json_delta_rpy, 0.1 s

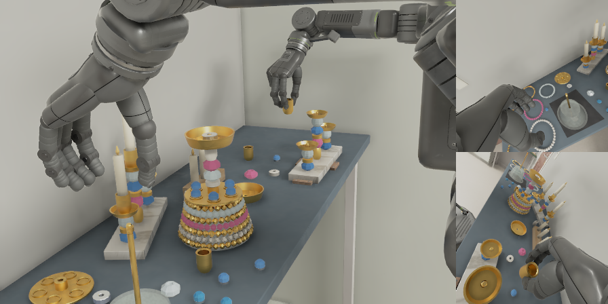R 456 -494 182, 0 0 -100, 36 93 0, 22, tips 15 27 124, 24 64 125, 6 64 125, -10 42 56, -22 42 51. L 328 434 337, 0 -20 -98, -100 0 0, 47, tips 15 -16 124, 21 -78 126, 4 -78 125, -12 -78 122, -27 -80 109. Base. Camera 13 841 518, 40 -86 -32, -91 -41 -5

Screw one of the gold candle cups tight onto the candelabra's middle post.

{"right": {"position": {"x": -11.7, "y": -3.4, "z": 5.1}, "rotation": {"roll": 0.0, "pitch": 0.1, "yaw": 3.5}, "grip": 0.08}, "left": {"grip": 0.50}}
